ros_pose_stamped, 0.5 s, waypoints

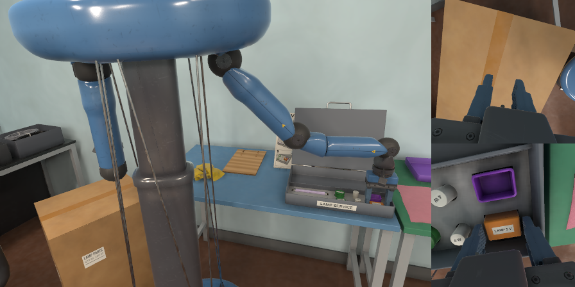R -11 -766 41, 0 0 -100, -40 -92 0, 56. L 447 326 98, 29 8 -95, -72 -63 -27, 31. Base. Camera -852 -120 647, 94 -5 -35, -7 -100 -6
right_pose: {position: {x: -0.0110, y: -0.7661, z: 0.0411}, orientation: {x: 0.979, y: -0.205, z: 0.002, w: 0.001}}
right_gripper: {position: 0.0561}
left_pose: {position: {x: 0.4467, y: 0.3260, z: 0.0981}, orientation: {x: -0.896, y: 0.417, z: -0.114, w: 0.100}}
left_gripper: {position: 0.0308}
base: {forward: 0.0000, left: 0.0000, turn_left: 0.000}

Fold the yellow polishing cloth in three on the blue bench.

right_pose: {position: {x: 0.0448, y: -0.7044, z: 0.0795}, orientation: {x: 0.990, y: -0.138, z: 0.002, w: 0.004}}
left_pose: {position: {x: 0.5008, y: 0.2242, z: 0.0924}, orientation: {x: -0.878, y: 0.471, z: -0.068, w: 0.055}}
base: {forward: -0.0002, left: -0.0001, turn_left: 0.000}
